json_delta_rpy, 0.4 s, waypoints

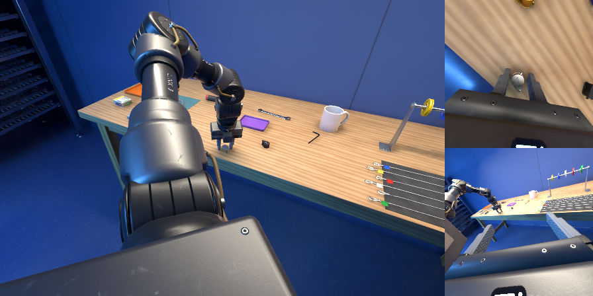R 428 -107 258, 24 97 -7, 96 -25 -12, 110. L 300 754 16, 5 27 -96, 98 -18 0, 36. Camera 76 83 541, 24 76 -60, 95 -30 0

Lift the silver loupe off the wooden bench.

{"right": {"position": {"x": -1.4, "y": 5.4, "z": -3.1}, "rotation": {"roll": 0.3, "pitch": 1.0, "yaw": 0.0}}, "left": {"position": {"x": 0.5, "y": -3.8, "z": 7.1}, "rotation": {"roll": 0.1, "pitch": -0.1, "yaw": 0.5}, "grip": 0.00}}
